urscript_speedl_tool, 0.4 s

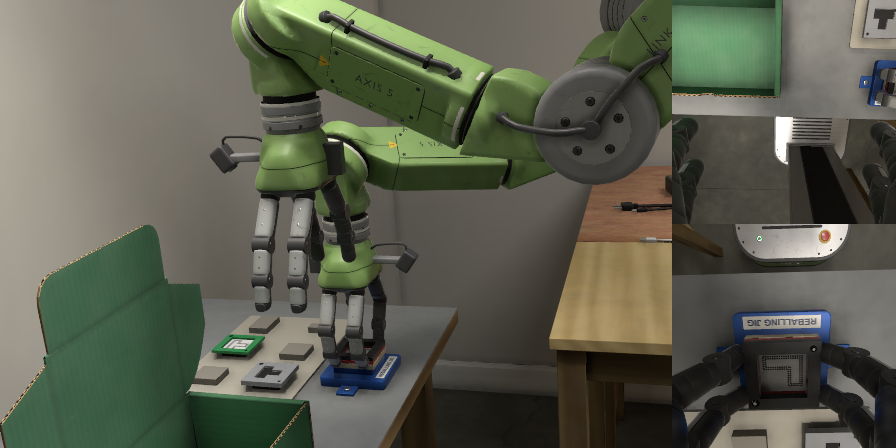R -15 456 1057, 0 100 0, -34 0 -94, 52, tips 18 -35 146, 18 33 146, -18 33 146, -18 -35 146. L -55 278 845, 0 100 0, 33 0 94, 126, tips 18 74 147, 18 -74 147, -18 -74 147, -18 74 147. Base. Camera 495, -2 26 96, 100 9 0

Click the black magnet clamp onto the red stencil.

speedl(in_tool([-0.002, 0.001, -0.021, 0.00, 0.00, 0.02]), a=5) # right
rq_move(179) # right
set_thumb([0.000, 0.000, 0.000]) # right
set_index([0.000, 0.000, 0.000]) # right
set_middle([0.000, 0.000, 0.000]) # right
set_ring([0.000, 0.000, 0.000]) # right
speedl(in_tool([0.003, -0.001, 0.001, 0.00, 0.00, 0.00]), a=5) # left
rq_move(0) # left
set_thumb([0.000, 0.000, 0.000]) # left
set_index([0.000, 0.000, 0.000]) # left
set_middle([0.000, 0.000, 0.000]) # left
set_ring([0.000, 0.000, 0.000]) # left
set_base([0.000, 0.000, 0.000])
